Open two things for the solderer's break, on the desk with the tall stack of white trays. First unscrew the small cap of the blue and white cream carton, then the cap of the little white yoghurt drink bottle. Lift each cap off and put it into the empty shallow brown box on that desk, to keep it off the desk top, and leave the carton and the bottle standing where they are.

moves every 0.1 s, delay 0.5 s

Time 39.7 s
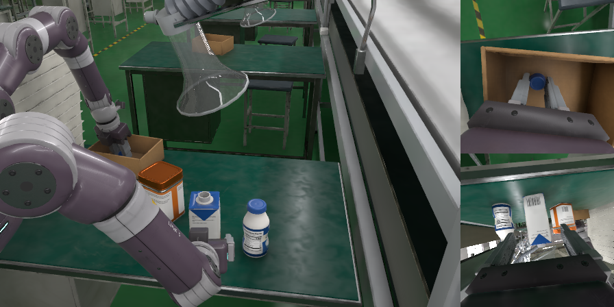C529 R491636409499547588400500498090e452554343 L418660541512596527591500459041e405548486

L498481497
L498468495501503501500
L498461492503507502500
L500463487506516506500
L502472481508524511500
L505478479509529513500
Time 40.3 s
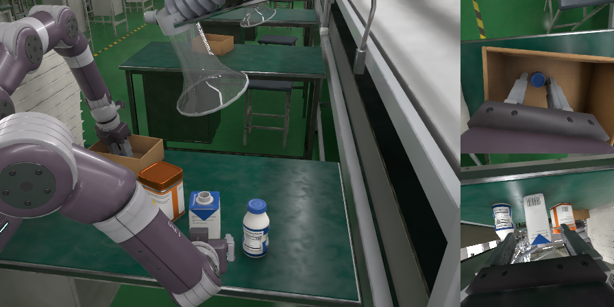C529 R491636409499547588400500498090e452554343 L418658541512596527591500459040e405545485

L507481478509530512500
L509482478509531512500
L510482476509530512540
L513482474509530511540
L516482474509530511540
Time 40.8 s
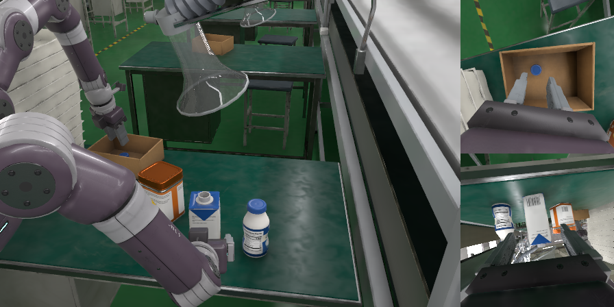C529 R490636409499546589400500498090e452554343 L419643536510594533580512441040e406531478

L519482473509530511514
L521482471509531510500
L524482471510530508500
Re499500501 L527483471511530508500e510487482
L530483471512531507500
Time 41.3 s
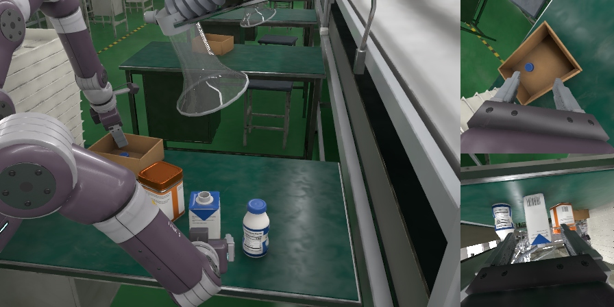C529 R491636409499547589400500498090e452554343 L425632522511589545526541413092e411518466

L532484472512530506500
L534484471513530505500
L537484470513531504500
L538486468513531504500
L539487466514530503500
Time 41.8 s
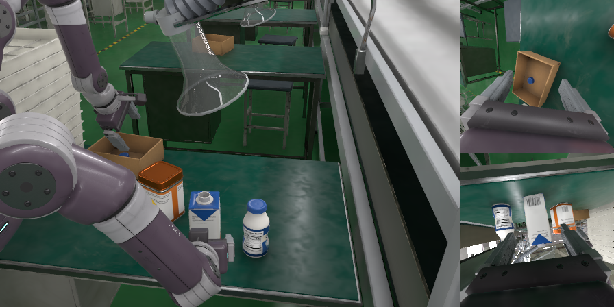C529 R490636409499547588400500498090e452554343 L437624509521583552474556421094e414511456

L539489463514530502500
L539492460513531501500
L538495455512532501500
L536498452512532501500
L532502449512531501500
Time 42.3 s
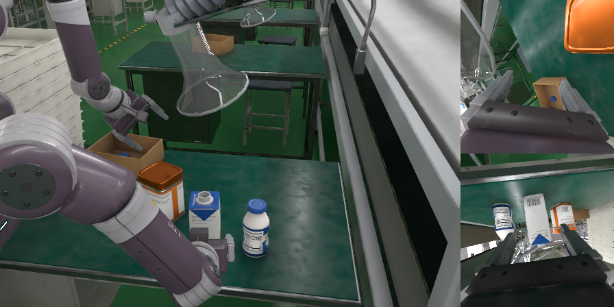C529 R491636409499547588400500498090e452554343 L456616493542573554434566464094e420507446

L529505447513531501500
L525509446513532501500
L520513447513531501500
L513515454514528500500
L507516462514525500500
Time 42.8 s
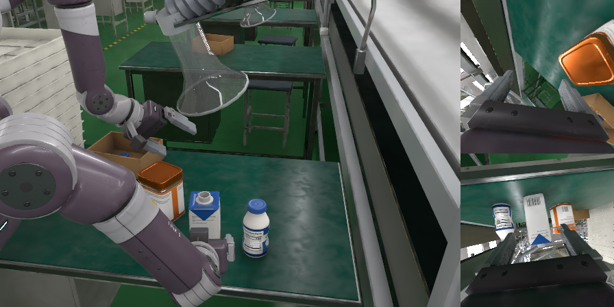C529 R491636409499547588400500498090e452554343 L478613468569562538428564527094e429510438

L503513474511519500500
L500509484507512500500
L499505493504506500500
hold
hold
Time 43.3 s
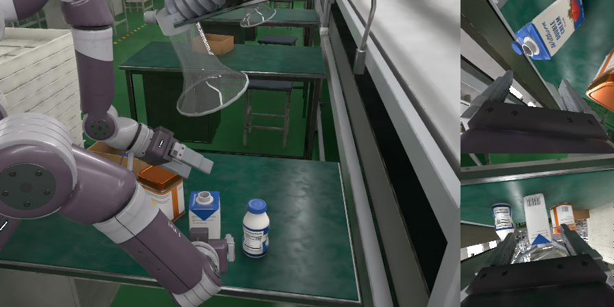C529 R491636409499547588400500498090e452554343 L489619442581557513454548575094e439518433

L499499499
hold
hold
hold
L499501498501502500500
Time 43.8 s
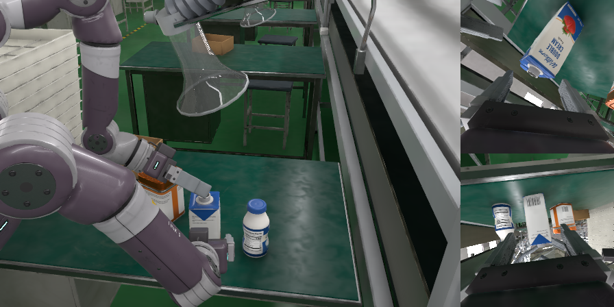C529 R491636409499547588400500498090e452554343 L489623436582557506467540586094e441521433

L500504496503505500500
L501507494506508500500
L501509493508510500500
L501511493510512500500
L502514494511512499500
L503518495512512499500
L503521496513510499500
Re499501500 L504524498513508499500e519527502
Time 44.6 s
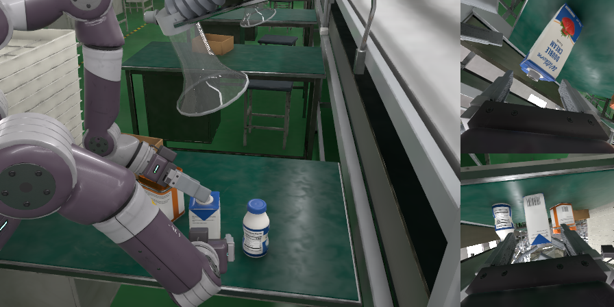C529 R491636409499547588400500498090e452554343 L490625435582557503472536589094e442523434

L504525500513505500495e519528500
L502521500510503500500
L501513499507502500500
L499505499504500500495
hold
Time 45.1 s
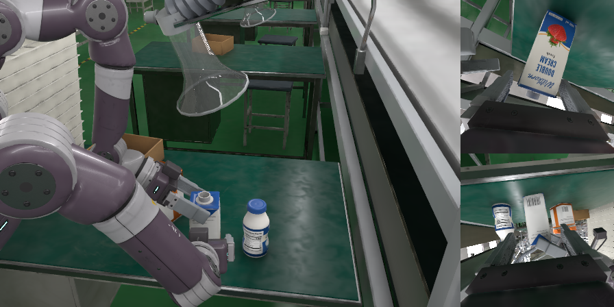C529 R491636409499547588400500498090e452554343 L492635432583556498494513599094e450536436

L499499500500500500497
hold
L499499499500500500495
hold
L499499499500500500495
